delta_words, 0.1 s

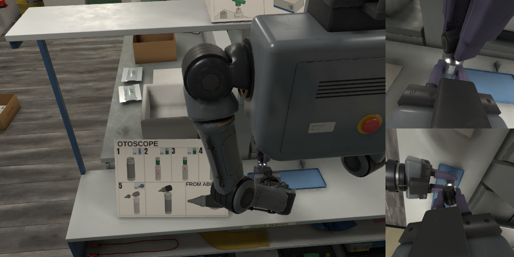R 254 923 962, 0 100 0, -51 0 86, 29. L 254 1003 964, -3 40 91, 100 0 4, 34. Base. Camera 1077, -1 63 78, 100 2 0

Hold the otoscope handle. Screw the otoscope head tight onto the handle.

R left 1 up 3 tipaway 0 close 29 L up 2 close 10
